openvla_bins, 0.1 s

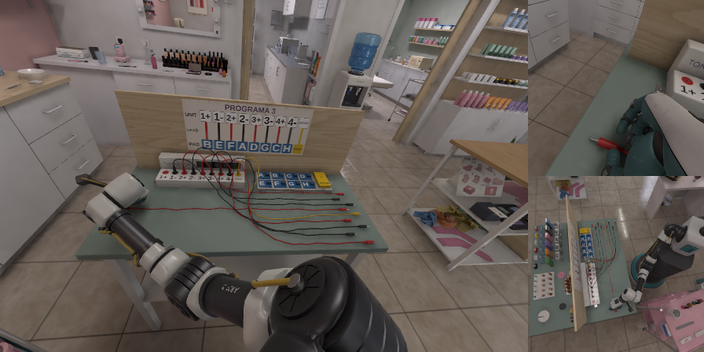R -483 106 699, -50 72 48, -12 -61 78, 10, tips 17 29 106, 18 65 108, 7 44 74, -10 40 66, -21 39 60. Base. Head -62 34. Camera 574, 11 -79 -60

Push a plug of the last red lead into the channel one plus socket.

127 131 130 128 128 128 28 128 128 128 128 128 128 128 128 128 128 128 128 128 128 128 128 128 128 128 128
